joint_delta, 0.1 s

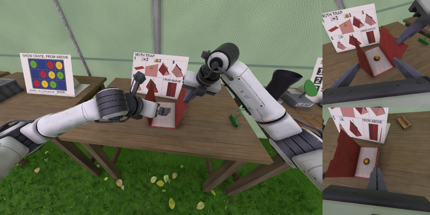R joints 66 19 -45 95 -130 101 55, 582 -73 172, 42 20 -88, 0 -97 -23, 1. L joints 62 37 -61 129 -146 86 58, 522 77 171, 74 -24 -63, -31 -95 0, 128. Torso joints 366. Base. Head 6 41. Camera 153 8 493, 75 8 -66, 10 -99 0

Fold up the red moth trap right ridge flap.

R505480488486490497512499 L498474487493477496502500 B500500500
